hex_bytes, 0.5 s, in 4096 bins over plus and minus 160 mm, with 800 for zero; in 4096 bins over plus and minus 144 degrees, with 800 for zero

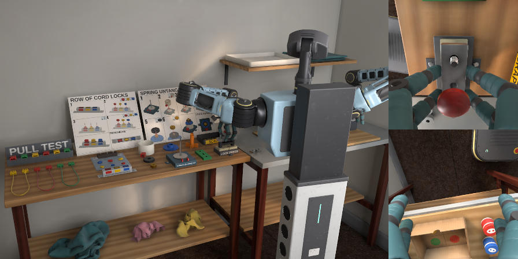R 759 571 1752, 0 100 0, -97 0 -26, 112, tips 19 -66 131, 19 66 131, -19 66 131, -19 -66 131. L 174 678 1803, 0 100 0, -42 0 91, 25, tips 18 21 130, 19 -20 131, -19 -20 130, -19 21 131. Base. Camera 1540, 0 33 94, 100 -1 0

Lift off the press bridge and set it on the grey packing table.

8008008008008008000008008008008008008008008008008008008007EE801689800800800EAE8007B37DF8008667C28008667BD8007907C2800800800
